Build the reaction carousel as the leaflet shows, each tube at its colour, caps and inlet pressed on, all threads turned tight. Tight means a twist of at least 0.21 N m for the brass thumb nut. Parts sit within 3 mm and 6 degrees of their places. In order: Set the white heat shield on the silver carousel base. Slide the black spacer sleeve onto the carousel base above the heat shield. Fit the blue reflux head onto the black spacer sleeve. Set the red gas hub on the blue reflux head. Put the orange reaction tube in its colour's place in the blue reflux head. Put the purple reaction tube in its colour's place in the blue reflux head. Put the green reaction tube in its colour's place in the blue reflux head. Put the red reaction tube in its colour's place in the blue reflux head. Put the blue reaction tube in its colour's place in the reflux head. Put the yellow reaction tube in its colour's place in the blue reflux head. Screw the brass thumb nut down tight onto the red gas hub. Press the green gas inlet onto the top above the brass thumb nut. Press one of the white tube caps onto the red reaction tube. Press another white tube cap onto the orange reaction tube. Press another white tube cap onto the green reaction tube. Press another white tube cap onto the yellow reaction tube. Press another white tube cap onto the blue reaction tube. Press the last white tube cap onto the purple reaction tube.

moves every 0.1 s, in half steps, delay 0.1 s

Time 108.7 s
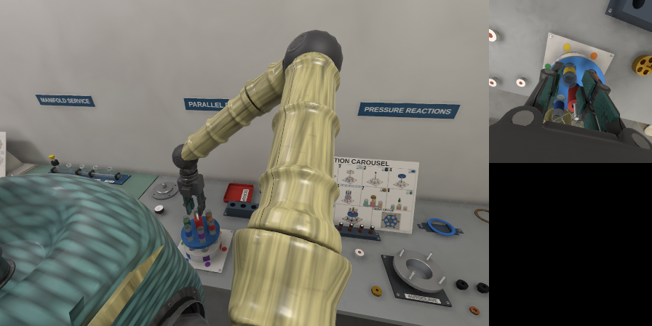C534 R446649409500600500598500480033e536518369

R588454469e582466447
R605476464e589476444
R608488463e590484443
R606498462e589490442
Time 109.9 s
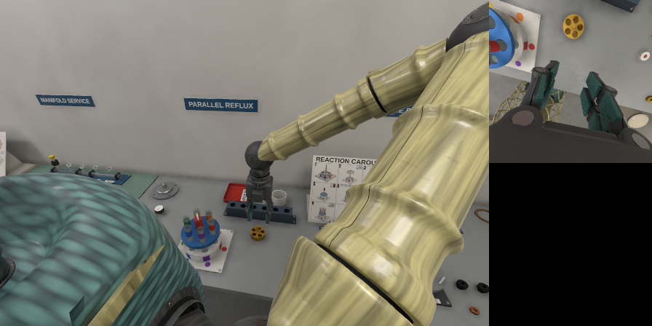C534 R511643385499600500598501480048e590514326

R602522461e564522421
R602524461e561524418
R602526461e557528418
R600528460e555530416
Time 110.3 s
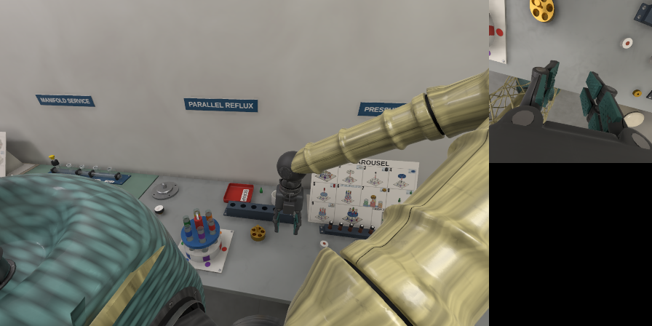C534 R533648377499600500598501480048e604520307

R600530460e551532416
R600532460e545534416
R599534462e541538416
R599536462e537540418
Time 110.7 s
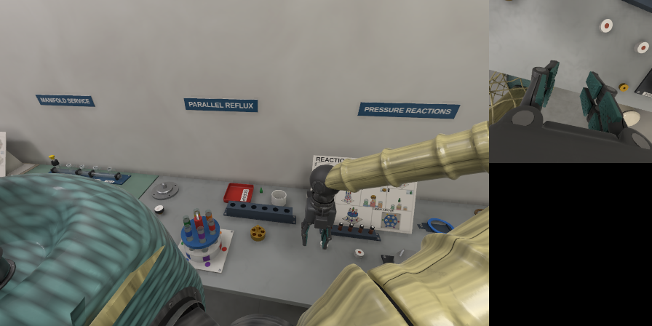C534 R555655368499600500598501480048e615528288

R597540460e533542420
R596542462e530540420
R596544462e525544426
R593548462e522546431
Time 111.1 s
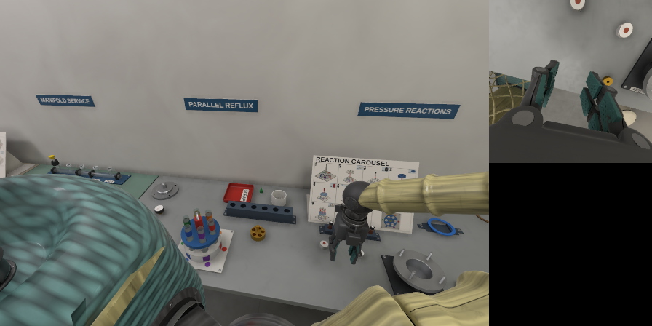C534 R576664359499600500598501480048e621537270

R590550463e517546438
R582550467e514542445
R569546472e509534462
R551536478e505524476
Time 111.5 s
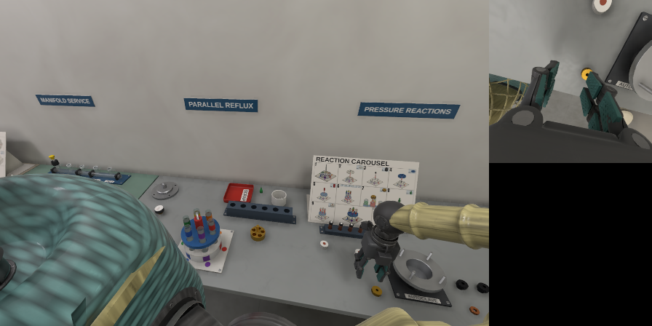C534 R594675351499600500598501480048e624547258

R534524488e503514490
R516510495e502506494
R504502498
hold
